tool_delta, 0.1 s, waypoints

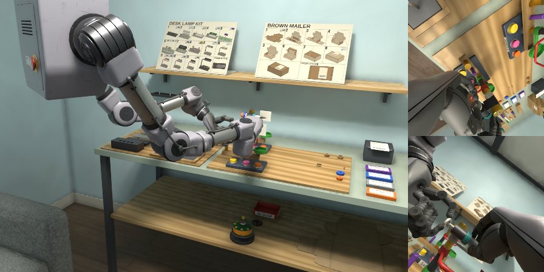R 206 414 1398, 30 50 81, 13 -87 48, 11, tips 15 32 125, 22 59 124, 5 57 124, -12 43 56, -28 40 51. L 142 419 1427, 95 -4 -32, -4 -100 1, 7, tips 16 -30 108, 22 -60 110, 5 -44 67, -12 -41 59, -27 -38 54. Base. Camera 1377, 1 30 95, 100 -2 0

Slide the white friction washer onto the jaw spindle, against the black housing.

R501501501501500500489t504524491i500489496m500492496r500500500l500500500 L502499501500500500493t501496499i500502499m500500501r500500500l500500500 B499500500
